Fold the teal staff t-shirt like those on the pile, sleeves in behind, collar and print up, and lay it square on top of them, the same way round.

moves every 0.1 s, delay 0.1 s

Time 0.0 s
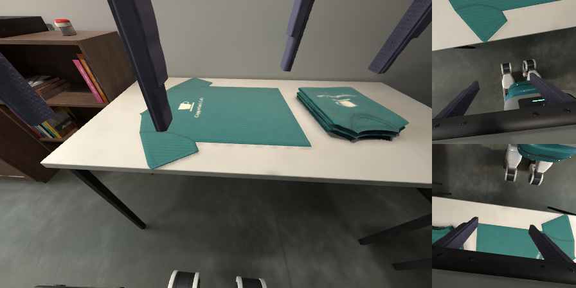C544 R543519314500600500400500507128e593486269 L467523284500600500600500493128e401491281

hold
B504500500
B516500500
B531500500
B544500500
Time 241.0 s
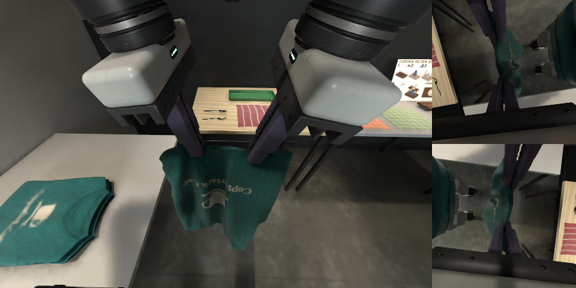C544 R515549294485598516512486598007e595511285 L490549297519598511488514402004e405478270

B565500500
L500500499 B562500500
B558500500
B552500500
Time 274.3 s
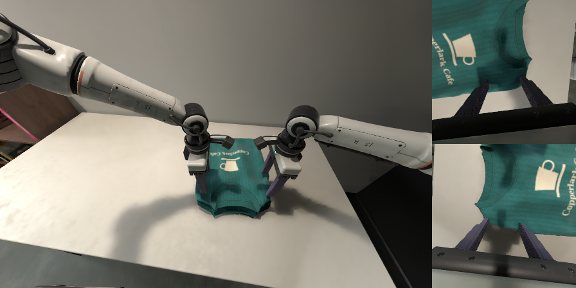C544 R544615320495600500505500600079e610546279 L488615323505600500495500400079e425508302

R510474495 L487474496
R511479494500500499507 L486479495499500501506
R512483493 L484483494
R513485490499500499506e510490490 L482484493500500501506
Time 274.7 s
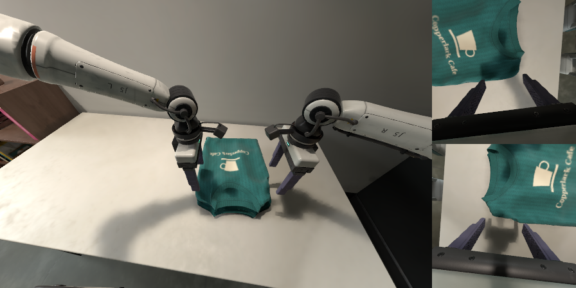C544 R549604318495600501505499600094e614541276 L482604321505600500495500400094e418502297

R514485489e510491489 L480486490500500501500
R515486487499500499506e512492487 L478487488500500501506
R516488485 L476487487
R517489483500500499506 L474488486500500502506
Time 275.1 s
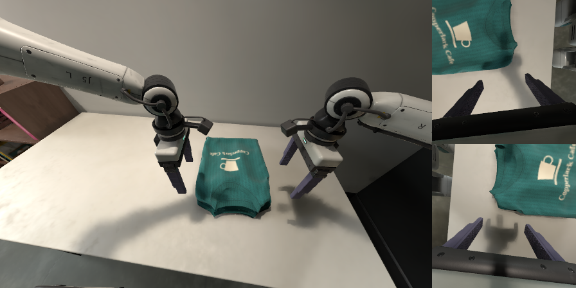C544 R555597312496600500505500600106e619537271 L473597316504600500495501400106e409498291

R517489482500500498500 L473490484
R518490481499500499505 L472491484499500501505
R518492481499500499500 L471492484499500501500
R518494481500500499504 L471493483499500502504
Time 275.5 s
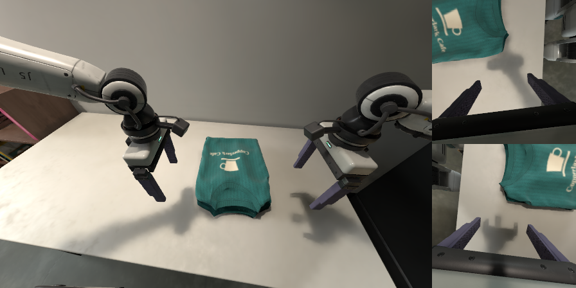C544 R563593304498600500505500600117e625535262 L461593309503600500495500400117e397496283

R518495481500500499500 L472495482e471510480
R518496481499500499504 L473496483500500501504e468521481
R516497482499500499500 L473497484500500501500e467528481
R515498482499500499503 L474498485500500501503e472527480
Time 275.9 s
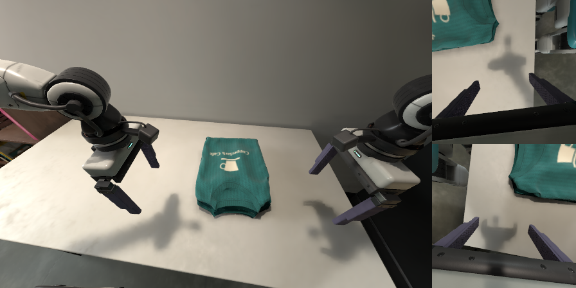C544 R571591296499600500505500600125e630535252 L449591302502600500495501400125e384501273

R515499483 L477499486e477524480
R513499486500500499500 L480500487e483522483
R508499492 L488501492499500502500e491511492
L496500498e499502500
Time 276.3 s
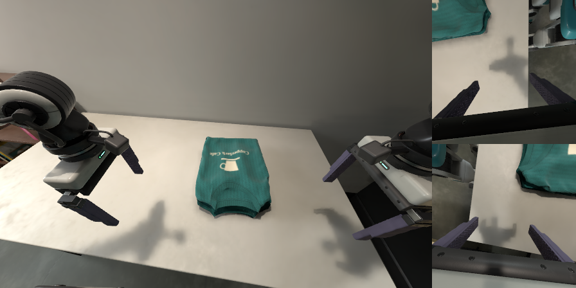C544 R577590289500600501505499600128e633535242 L439590296501600501495501400128e372512264

hold
hold
hold
hold
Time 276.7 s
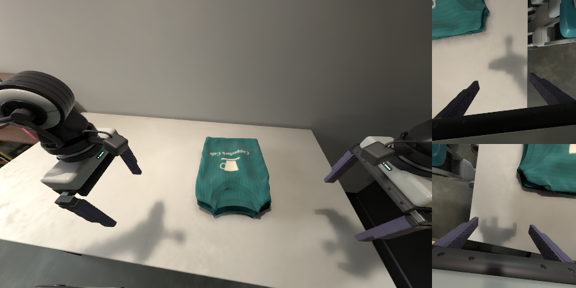C544 R577590289500600500505500600128e634535241 L439590296500600500495500400128e372513264

hold
hold
hold
hold
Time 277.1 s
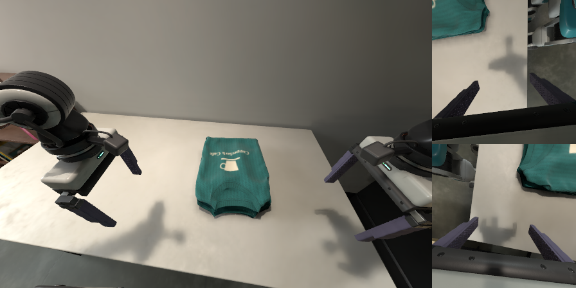C544 R577590289500600500505500600128e634535241 L439590296500600500495500400128e372513264

hold
hold
hold
hold
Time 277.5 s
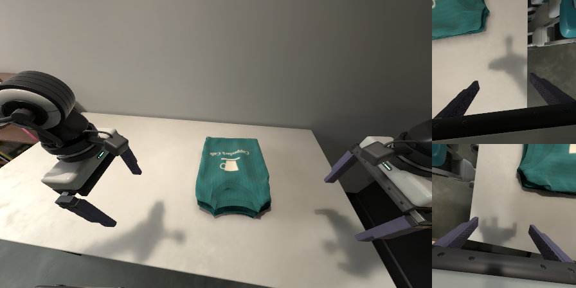C544 R577590289500600500505500600128e634535241 L439590296500600500495500400128e372513264

done
